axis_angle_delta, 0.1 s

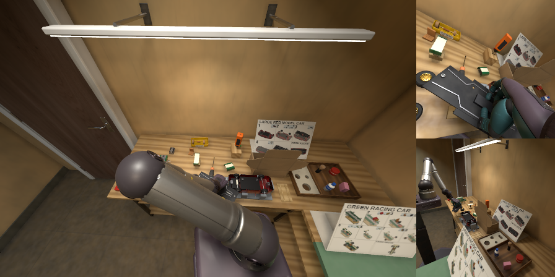R 355 44 140, -1 -1 -100, 77 -64 0, 9, tips 18 30 107, 18 63 108, 7 45 63, -10 42 56, -22 41 51. Base. Camera 20 144 926, 67 -10 -73, -15 -99 0

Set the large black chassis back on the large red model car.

position: 2.3 -5.0 3.7; rotation: 0.05 -0.07 1.00 7.5; gripper: 0.0; thumb: 0.0 0.5 -0.2; index: 0.1 -0.6 -0.3; middle: 0.0 0.0 0.1; ring: 0.0 0.0 0.0; little: 0.0 0.0 0.0
base: 0.0 0.0 0.0
